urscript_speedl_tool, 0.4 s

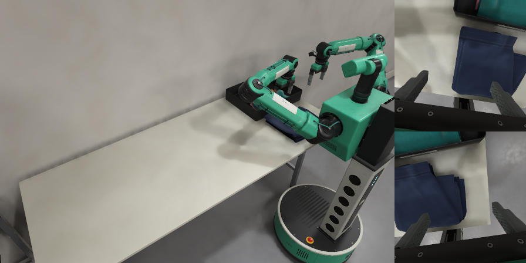R 727 923 1548, -1 100 -1, 83 1 56, 110. L 477 917 1384, -1 100 1, 82 0 57, 110. Base. Camera 2039, -2 65 76, 100 3 0

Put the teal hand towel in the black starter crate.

speedl(in_tool([-0.029, -0.001, -0.006, 0.00, 0.00, 0.00]), a=5) # right
rq_move(1) # right
speedl(in_tool([-0.028, -0.005, -0.006, 0.00, 0.00, 0.00]), a=5) # left
rq_move(0) # left
set_base([0.000, 0.000, 0.000])
